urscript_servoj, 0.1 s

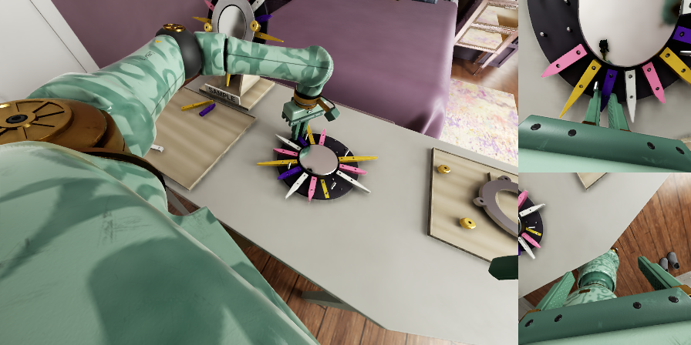R joints 122 43 -74 129 -111 129 -136, 383 -155 256, 0 0 -100, 0 -100 0, 110. L joints 96 50 -89 93 113 -99 149, 568 284 24, 0 0 -100, -96 27 0, 13. Torso joints 173. Base. Head 48 57. Camera 192 52 456, 36 40 -84, 74 -67 0
servoj([2.1285, 0.7465, -1.2842, 2.2497, -1.9286, 2.2572, -2.3706]) # right
rq_move(0) # right
servoj([1.6717, 0.8715, -1.5556, 1.6275, 1.9778, -1.7364, 2.5975]) # left
rq_move(224) # left
set_torso([0.173])
set_base([0.000, 0.000, 0.0000])
set_head([0.8354, 0.9958])

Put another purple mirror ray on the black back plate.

servoj([2.1290, 0.7455, -1.2844, 2.2487, -1.9287, 2.2577, -2.3708]) # right
servoj([1.6687, 0.8725, -1.5556, 1.6268, 1.9750, -1.7337, 2.5948]) # left
rq_move(199) # left
set_base([0.000, 0.000, 0.0001])
